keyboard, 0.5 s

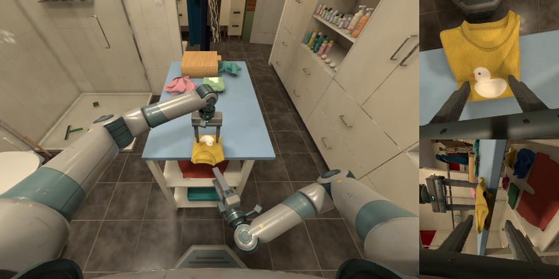R 26 634 322, -35 17 92, 0 98 -18, 70. L -11 617 512, 0 100 1, -100 0 0, 84. Base. Head 0 50. Camera 638, 0 77 64, 100 0 0

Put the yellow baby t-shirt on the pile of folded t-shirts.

L> r1 s6
